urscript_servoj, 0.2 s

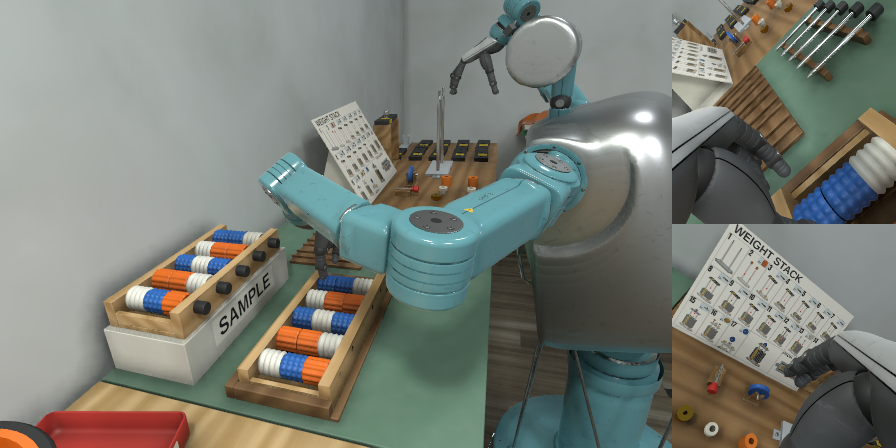R joints 138 60 -56 117 98 -115 57, 440 -281 317, 0 0 -100, 100 0 0, 96, tips 15 -12 123, 21 106 124, 4 106 125. L joints 133 89 -106 108 123 -75 -56, 463 372 68, 1 0 -100, -29 96 0, 28, tips 15 -17 124, 16 -77 125, 6 -43 74. Torso joints 108. Base. Camera -10 939 447, 58 -73 -37, -80 -60 -7
servoj([2.4069, 1.0511, -0.9771, 2.0365, 1.7162, -2.0155, 0.9955]) # right
rq_move(0) # right
set_thumb([0.015, -0.012, 0.123]) # right
set_index([0.021, 0.106, 0.124]) # right
set_middle([0.004, 0.106, 0.125]) # right
servoj([2.3131, 1.5450, -1.8414, 1.8837, 2.1451, -1.3027, -0.9765]) # left
rq_move(180) # left
set_thumb([0.015, -0.017, 0.124]) # left
set_index([0.016, -0.077, 0.125]) # left
set_middle([0.006, -0.043, 0.074]) # left
set_torso([0.108])
set_base([0.000, 0.000, 0.0000])

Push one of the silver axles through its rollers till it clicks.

servoj([2.3049, 1.4805, -1.8100, 1.9640, 2.1286, -1.2412, -0.8412]) # left
set_base([0.000, 0.000, -0.0001])
